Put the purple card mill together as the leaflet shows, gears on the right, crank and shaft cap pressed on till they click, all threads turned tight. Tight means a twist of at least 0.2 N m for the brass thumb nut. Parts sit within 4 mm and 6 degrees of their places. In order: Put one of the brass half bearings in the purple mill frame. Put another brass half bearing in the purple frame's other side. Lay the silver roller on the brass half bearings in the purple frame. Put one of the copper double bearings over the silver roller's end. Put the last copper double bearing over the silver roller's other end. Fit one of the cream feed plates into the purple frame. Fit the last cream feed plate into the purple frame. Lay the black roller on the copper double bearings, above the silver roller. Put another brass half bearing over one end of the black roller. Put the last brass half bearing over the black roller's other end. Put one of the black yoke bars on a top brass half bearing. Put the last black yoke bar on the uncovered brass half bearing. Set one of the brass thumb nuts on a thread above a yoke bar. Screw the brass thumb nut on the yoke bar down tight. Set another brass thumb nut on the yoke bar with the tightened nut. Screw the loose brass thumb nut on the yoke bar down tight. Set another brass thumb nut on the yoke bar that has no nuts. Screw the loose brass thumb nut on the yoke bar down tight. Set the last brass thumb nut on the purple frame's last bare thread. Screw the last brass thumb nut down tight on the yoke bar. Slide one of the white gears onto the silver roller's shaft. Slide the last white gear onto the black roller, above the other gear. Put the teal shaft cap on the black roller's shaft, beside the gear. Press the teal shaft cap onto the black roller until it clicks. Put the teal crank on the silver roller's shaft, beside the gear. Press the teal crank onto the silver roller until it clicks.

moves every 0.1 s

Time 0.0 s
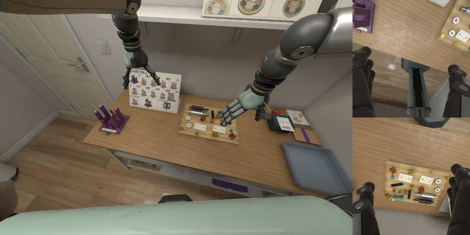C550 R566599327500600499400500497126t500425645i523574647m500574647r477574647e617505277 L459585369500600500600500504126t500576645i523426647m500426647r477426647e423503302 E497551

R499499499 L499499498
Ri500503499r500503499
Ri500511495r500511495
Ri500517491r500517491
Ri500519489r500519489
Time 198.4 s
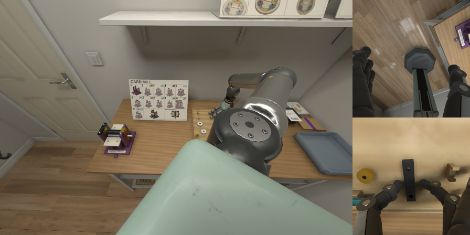C547 R589672408500600500400500497027t500476645i523600632m500521646r477600632e589560344 L361586273500600500560500580126t500576645i523426647m500426647r477426647e393502205 E446548

R500500498t500506500m500496500
Rm500496501
Rt500506500m500496501
Rt500506499m500496500
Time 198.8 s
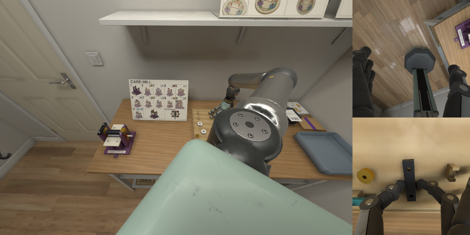C547 R589672408500600500400500496019t500481645i523600632m500517647r477600632e590560344 L360586273500600499560500580126t500576645i523426647m500426647r477426647e392502205 E446548

Rt500501500m500495500
Rm500495500
Rm500498500
Rt500505498i500502498m500496498
R502501499t500508497i500499500m500492496r500499500
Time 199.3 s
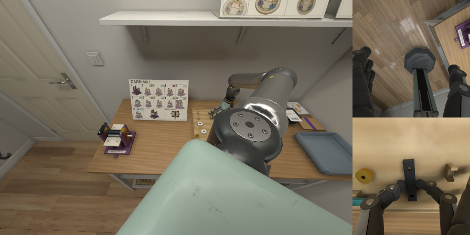C547 R589672408500600500400500496016t500482645i523600632m500515647r477600632e590560344 L361586273500600499560500580126t500576645i523426647m500426647r477426647e393502205 E446548

Rt500510496i500496503m500488495r500496503
Rt500509497i500494504r500494505
R500499498i500495503r500495504
R500497498i500497502r500497502
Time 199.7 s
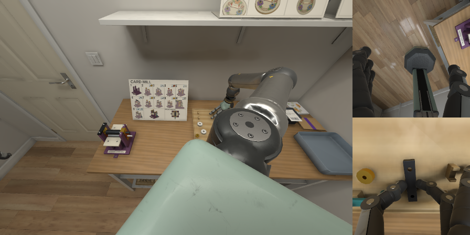C547 R589673408500600500400500496013t500484644i523590639m500515646r477592638e590560344 L360586273500600499560500580126t500576645i523426647m500426647r477426647e392502205 E446548

R500494498r500497502
R500490499
R500491498i500502499m500488496r500497502
R500494498
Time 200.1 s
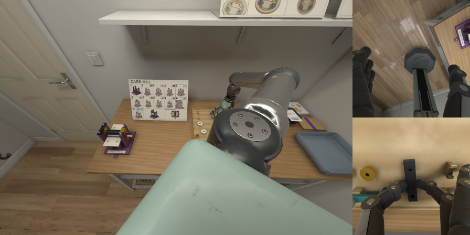C547 R589670407500600500400500496013t500484644i523586642m500515646r477589640e591560342 L360586273500600499560500580126t500576645i523426647m500426647r477426647e392502205 E446548

hold
hold
hold
R497488498500499500500
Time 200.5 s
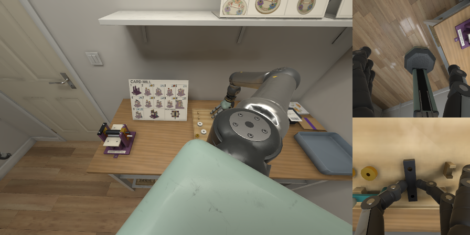C547 R589670407500600500400500496013t500484644i523589640m500515646r477587641e591559342 L360586273500600499560500580126t500576645i523426647m500426647r477426647e392502205 E446548

R492479497500497500500
R474480492500487500500
R454487487500477500500
R444490485500472500500
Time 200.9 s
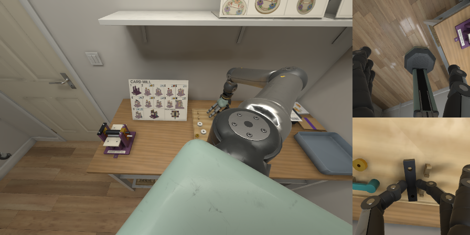C547 R578663405500600501403500477013t500484644i523589640m500515646r477587641e593558339 L360586273500600499560500580126t500576645i523426647m500426647r477426647e392502205 E446548

R440491485500470500500
R439492485499470500500
R441492484499471500500
R441491484500471500500
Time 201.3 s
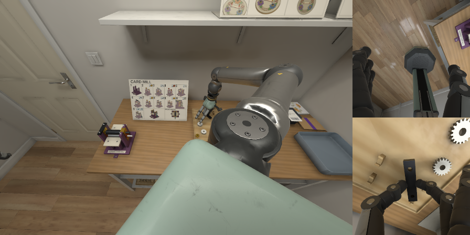C547 R552659399500600500422500437013t500484644i523589640m500515646r477587641e590557343 L360586273500600499560500580126t500576645i523426647m500426647r477426647e393502205 E446548

R440491484500470500500
R441492484500471500500
R440492485499471501500
R441491485499471500500
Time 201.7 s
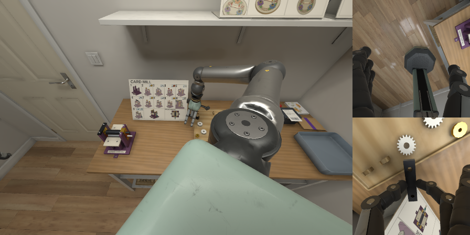C547 R526656392500600500458500409013t500484644i523589640m500515646r477587641e581557351 L361586273500600499560500580126t500576645i523426647m500426647r477426647e393502205 E446548

R441491484500471500500
R441491484500471500500e461499522
R442492484500471500500e457496522
R440491484500470501500e453496521
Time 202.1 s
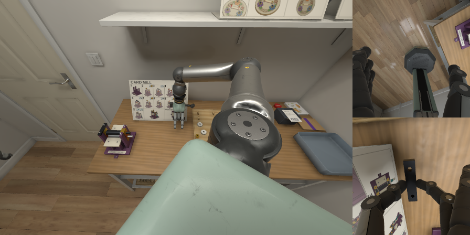C547 R500654386500600500502500400013t500484644i523589640m500515646r477587641e564558360 L361587273500600500560500580126t500576645i523426647m500426647r477426647e392503204 E446548

R442490484500471500500e451497517
R443487482500471500500e450496514
R443485478500469500500e449491511
R447480474500469500500e448479506
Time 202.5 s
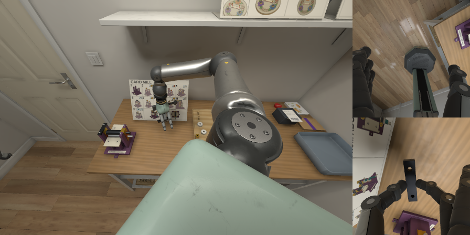C547 R475649379500600500546500411013t500484644i523589640m500515646r477587641e543555366 L361586273500600499560500580126t500576645i523426647m500426647r477426647e393502204 E446548

R449474472500469501500e450467502
R455470471500470501500e455469498
R458467468500470500500e455468494
R460466466500470500500e457471491
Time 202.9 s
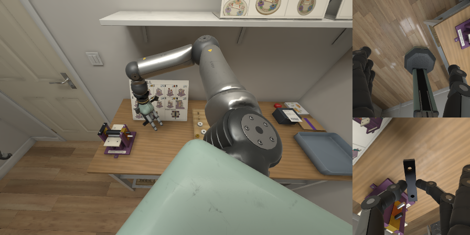C547 R454636366500600500581500442013t500484644i523589640m500515646r477587641e524541366 L361586273500600499560500580126t500576645i523426647m500426647r477426647e393502204 E446548

R460467467500470500500e459475489
R456477469500470500500
R453488473500472500500
R460498480500477500500
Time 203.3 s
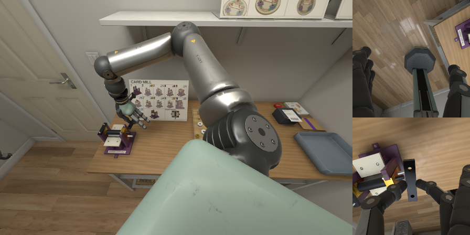C547 R435627354500600500599500483013t500484644i523589640m500515646r477587641e505533361 L361586273500600499560500580126t500576645i523426647m500426647r477426647e393502205 E446548

R471502487500484501500
R486501494500493501500
hold
R502499499500500500500
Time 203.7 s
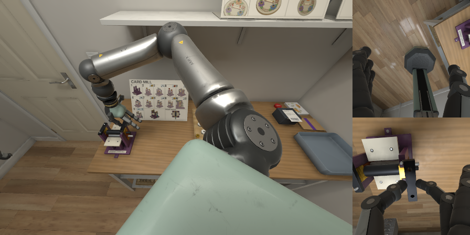C547 R427627351500600500600500497013t500484644i523589640m500515646r477587641e498533358 L361586273500600500560500580126t500576645i523426647m500426647r477426647e394502204 E446548

R502499499
hold
R496503500
R492506500500501500500t500507498m500487495
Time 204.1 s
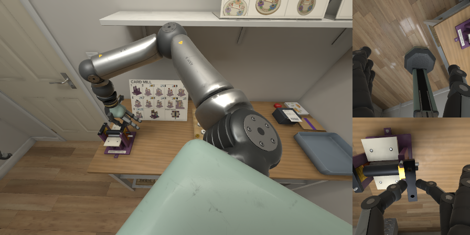C547 R426628351500600500600500498013t500484644i523589640m500515646r477587641e496533358 L361586273500600500560500580126t500576645i523426647m500426647r477426647e393502204 E446548

R491507500500501499500
R492506499501501499500
R495504499
hold
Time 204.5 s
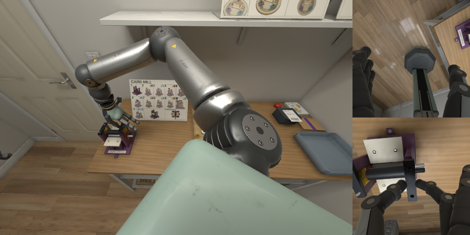C547 R423631351501600501600499496013t500483645i523589640m500514646r477587641e492535356 L361586273500600499560500580126t500576645i523426647m500426647r477426647e393502204 E446548

hold
hold
R501498499
hold
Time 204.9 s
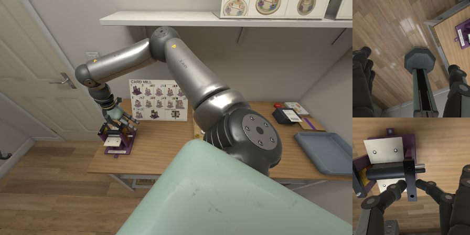C547 R423631351501600501600499496013t500483645i523589640m500514646r477587641e492535356 L361586273500600500560500580126t500576645i523426647m500426647r477426647e393502204 E446548

R501498499
hold
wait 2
R501501499500501502500
R501503499500501503500
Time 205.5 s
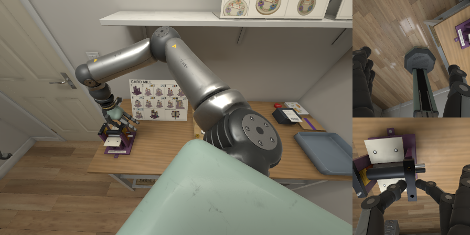C547 R423631351500600501600500496013t500483645i523589640m500514646r477587641e493535357 L361586273500600500560500580126t500576645i523426647m500426647r477426647e393502204 E446548

R501504499
R501504499500500501500
hold
hold
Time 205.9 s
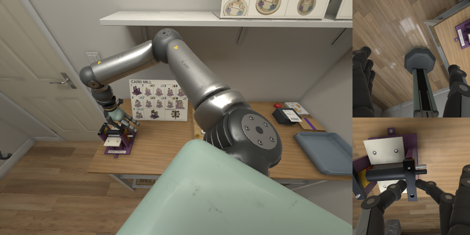C547 R423633351498600501600502495013t500483645i523589640m500514646r477587641e493536357 L361586273500600500560500580126t500576645i523426647m500426647r477426647e393502204 E446548

hold
R501501499
R501505499499500501500
R501506499
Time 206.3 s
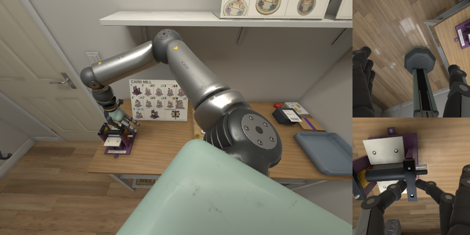C547 R422635351498600500600502495013t500483645i523589640m500514646r477587641e494537358 L361586273500600500560500580126t500576645i523426647m500426647r477426647e393502204 E446548

R502506499
hold
hold
hold
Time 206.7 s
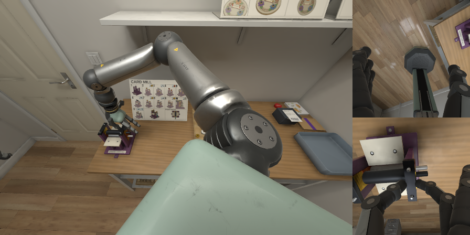C547 R423636351497600500600503495013t500483645i523589640m500514646r477587641e494538358 L361586273500600499560500580126t500576645i523426647m500426647r477426647e393502204 E446548

R501499499500501501500t500504499m500494498
Rt500501500m500499500
R501499499500500500500t500499500m500501500
hold
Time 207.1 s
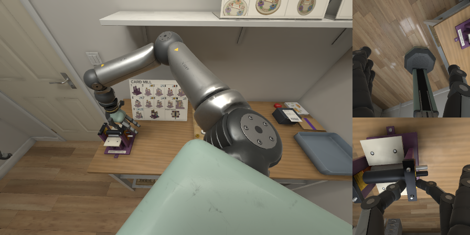C547 R423636351497600500600503495016t500482645i523589640m500515647r477587641e494538358 L361586273500600500560500580126t500576645i523426647m500426647r477426647e393502204 E446548

Rt500499500m500501500
R501497499t500499500m500501500
R502487500t500495500i500501499m500505500r500501499
R506477501500501500500t500492499i500507495m500507500r500508494
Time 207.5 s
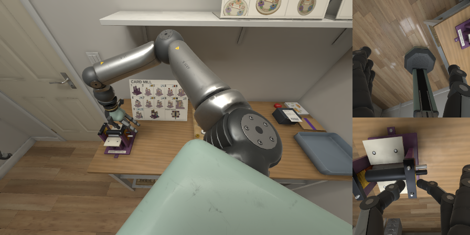C547 R423633351497600500600503495021t500479645i523589640m500518647r477587641e495537358 L361586273500600499560500580126t500576645i523426647m500426647r477426647e393502204 E446548

R525478505500507500500t500494499r500509494
R545487510500515500500i500508494m500504500r500510492e539494513
R554504513499519499500t500499500i500506495r500509493
R554521514499519499500r500507494
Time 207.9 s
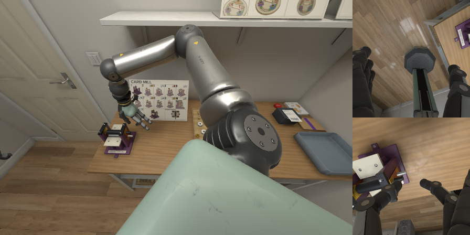C547 R441631356497600500596503473030t500475645i523596635m500523647r477599632e510535363 L361586273500600500560500580126t500576645i523426647m500426647r477426647e393502205 E446548

R552532514500519499500i500504497m500501500
R550536512500520499500
R549536511500520499500i500504497r500503497
R550535511500519500500i500504496
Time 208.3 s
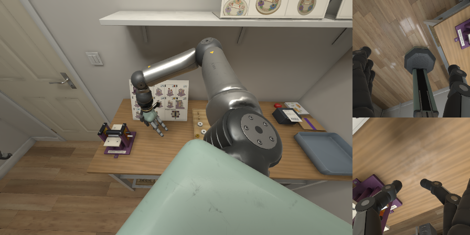C547 R463647362498600500584501445031t500475645i523600632m500524647r477600632e530545367 L361586273500600499560500580126t500576645i523426647m500426647r477426647e393502204 E446548

R553530512500519500500e542517499
R556525514500520499500i500503497e545514496
R556518514499520500500i500502498e552518492
R559512514499520500500e555518486
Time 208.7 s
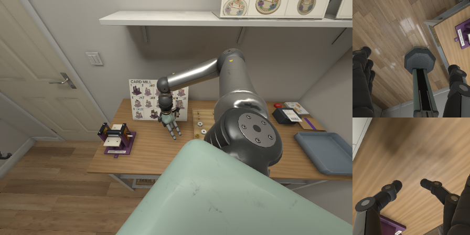C547 R488658368498600499563501423031t500475645i523599633m500524647r477600631e552553365 L361586273500600499560500580126t500576645i523426647m500426647r477426647e393502204 E446548

R561506515500519499500
R561502515500519499500
R561499515500519500500i500503498
R561499514500519500500
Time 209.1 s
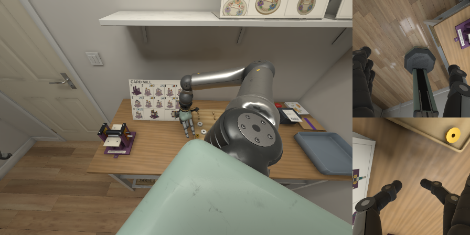C547 R514659375498600499539500408031t500475645i523599633m500524647r477600631e576558354 L361586273500600499560500580126t500576645i523426647m500426647r477426647e393502205 E446548

R561499514500519499500i500504496
R561499515500519499500i500503497
R561499515499519499500e528499474
R561499515500519499500e522494478
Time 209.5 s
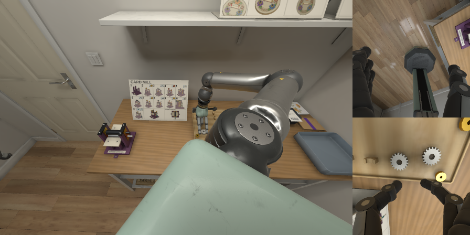C547 R540659382499600498510498401031t500475645i523602630m500524647r477600631e593561340 L361586273500600499560500580126t500576645i523426647m500426647r477426647e392503205 E446548

R561499515500519499500i500501499e519491479
R562498515500520500500e516492482
R561498516500519500500
R560499515500519499500e507491492
